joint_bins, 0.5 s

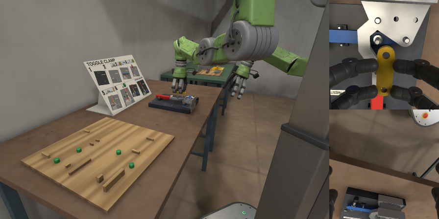R joints -5 -49 65 93 156 122 -8, 371 -98 111, 15 31 -94, -91 42 0, 126, tips 18 -74 147, 18 74 147, -18 74 147, -18 -74 147. L joints -7 -14 78 33 40 -120 1, 514 148 90, 0 1 -100, -68 73 1, 15, tips 19 17 130, 18 -14 130, -18 -15 130, -18 15 130. Torso joints 796. Base. Camera -330 617 391, 84 -38 -39, -40 -91 1

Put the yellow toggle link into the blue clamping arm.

128 128 128 128 128 128 128 255 128 128 128 128 128 128 128 128 128 128 128 128 124 132 120 126 123 137 128 0 128 128 128 128 128 128 128 128 128 128 128 128 128 128 128 128
